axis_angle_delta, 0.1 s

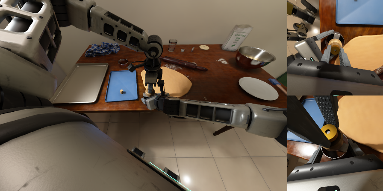R 407 173 787, 43 62 -66, 82 -57 0, 77. L 410 176 860, 1 -1 -100, 92 40 1, 27. Head 30 52. Camera 104 37 1223, 54 31 -78, 51 -86 0

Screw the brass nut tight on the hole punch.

right position: -0.1 0.1 0.0; rotation: 0.05 -0.06 1.00 0.6; gripper: 6.7
left position: -0.1 0.2 -1.2; rotation: 0.12 0.07 -0.99 3.5; gripper: 0.0
head: -0.1 0.0
